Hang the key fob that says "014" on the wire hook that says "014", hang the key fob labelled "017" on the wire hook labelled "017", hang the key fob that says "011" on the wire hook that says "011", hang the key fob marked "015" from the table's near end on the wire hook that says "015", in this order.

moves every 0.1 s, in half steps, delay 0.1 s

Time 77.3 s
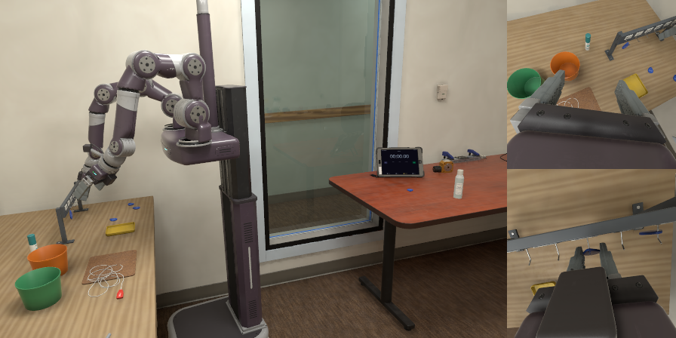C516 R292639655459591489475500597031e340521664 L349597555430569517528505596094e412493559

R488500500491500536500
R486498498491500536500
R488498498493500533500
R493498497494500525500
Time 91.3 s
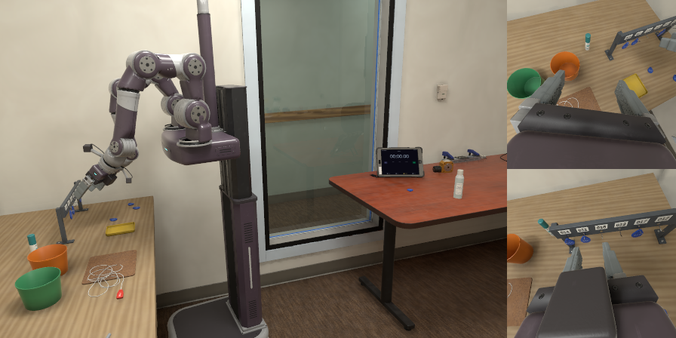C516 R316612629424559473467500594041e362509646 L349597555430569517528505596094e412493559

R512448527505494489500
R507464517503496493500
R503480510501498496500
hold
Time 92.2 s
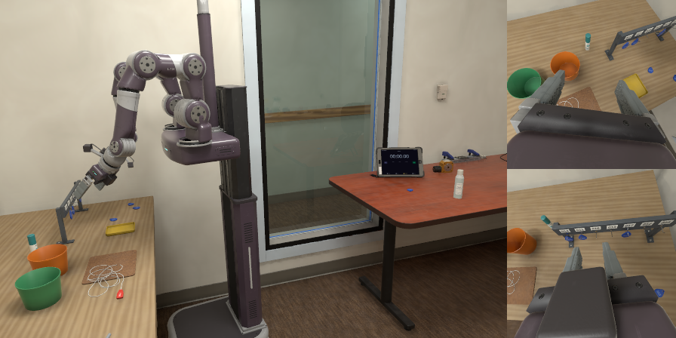C516 R318604634428564473464500593041e365498652 L349597554430569517528505596094e412493559

B498500497
B491500489
B482500478
B473500467
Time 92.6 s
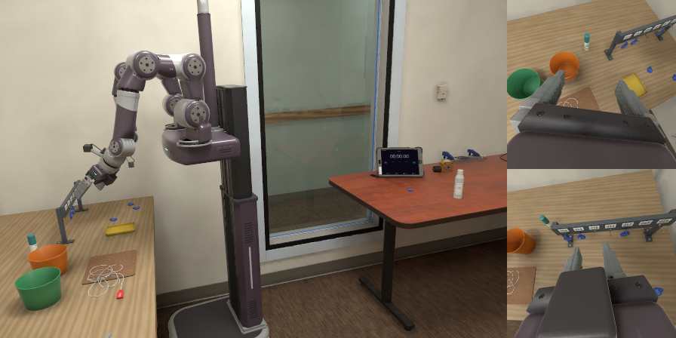C516 R319605637428565474466500594041e369498656 L349597557431570519530505595094e413493562

B464500456
B455501446
B449502438
B443503430
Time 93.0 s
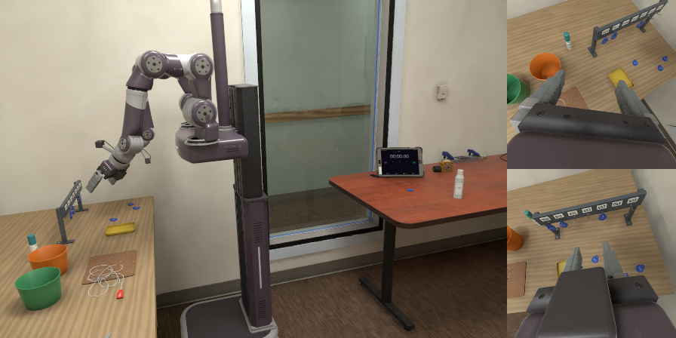C516 R342604664425564487482500598041e392498673 L358597580435570530546505589094e421493573

B440503426
B437503423
B437503422
B438503423
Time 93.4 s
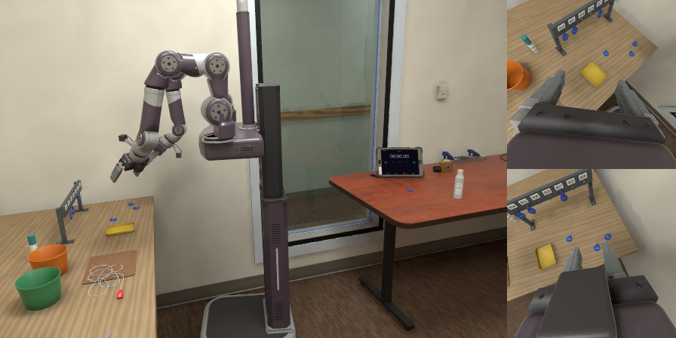C516 R373604690423564502502500600041e428498690 L372596604442569542563505578094e433493586

B440503426
B443503430
B449502438
B454502444
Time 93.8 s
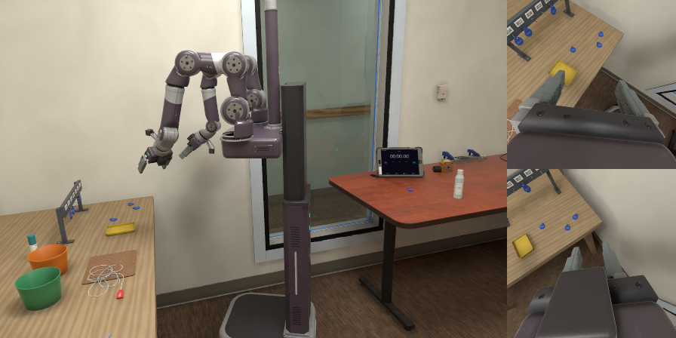C516 R412604710425564518524500597041e465498699 L392596627452569554578505562094e448493596

B462501453
B471500463
B480500476
B490500488
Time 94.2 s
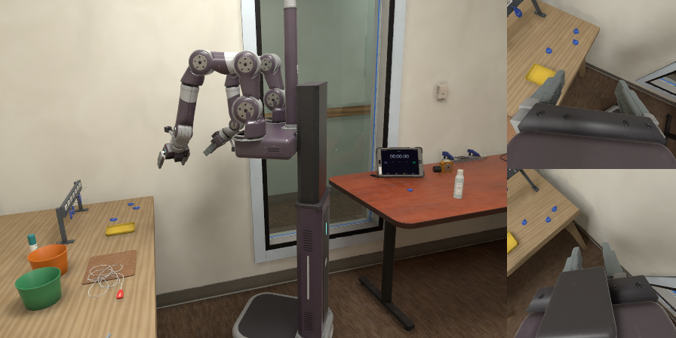C516 R438604717428564528536500593041e485498700 L407596638460569560585505552094e456493599

B498500495
B500498492
B499496485
B499494477
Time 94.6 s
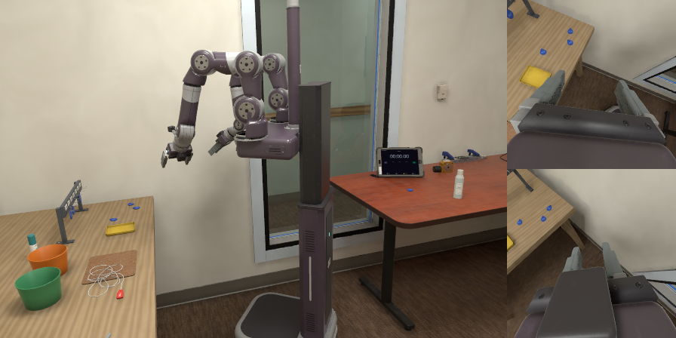C516 R440604720430564530539499592041e488498701 L408597641462569561587505549094e457493602

B498493469
B498491461
B497489454
B497488447
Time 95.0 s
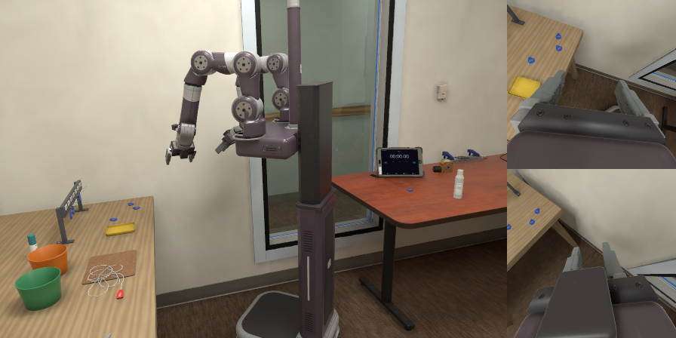C516 R452604731433564537548500588041e499498708 L412596656468569565591505540094e456493613

B496487440
B496485436
B495484431
B495483426
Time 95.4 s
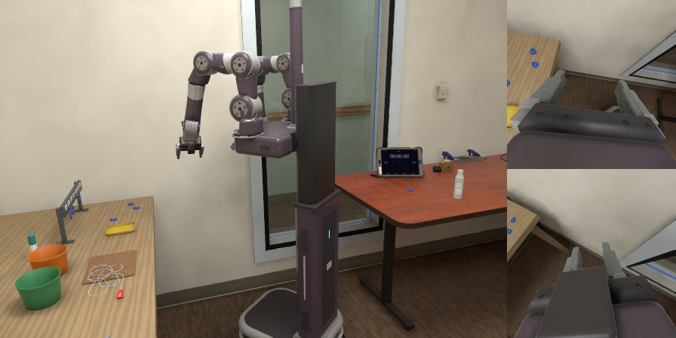C516 R476604748441564549563500577041e518498717 L422597681480569569597505523094e458493632

B494482424
B494481421
B494482419
B494481416
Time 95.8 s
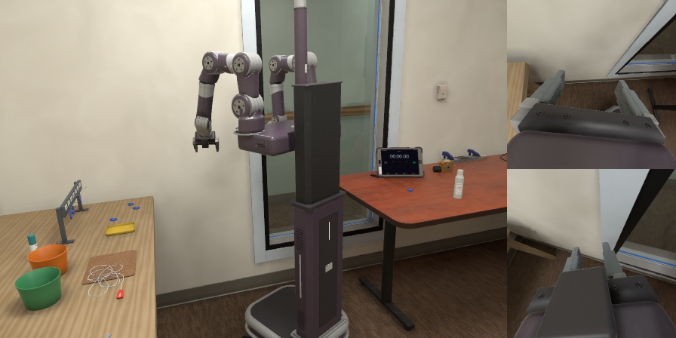C516 R510604763454564561580500560041e544498723 L442597711497569572600505499094e466493654

B494481418
B494481417
B494481417
B495482420
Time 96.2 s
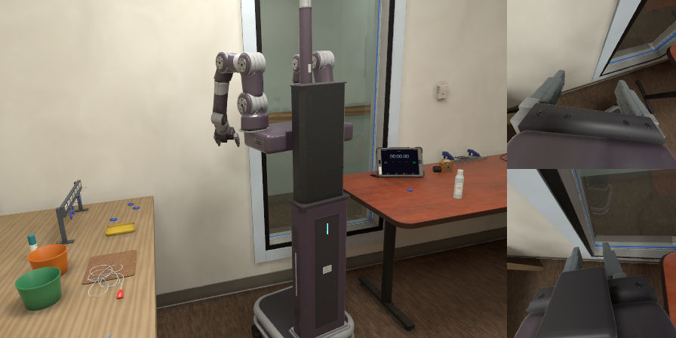C516 R549604769471564571592500539041e572498722 L470597735515570570597505474094e479493675

B495482422
B495483426
B495484431
B495485435
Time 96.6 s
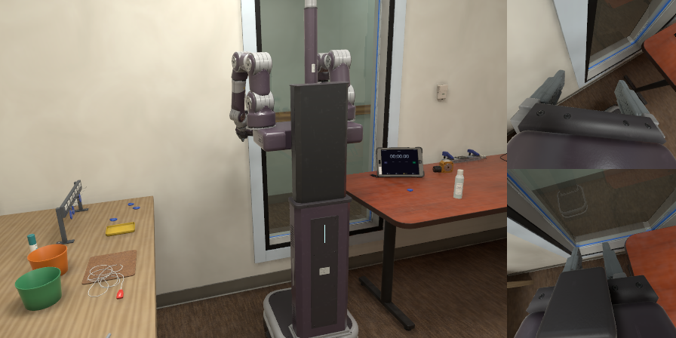C516 R585604766487564576599500517041e596498716 L501597752531570565588505453094e495493691

B496486441
B497488446
B497490454
B497491461
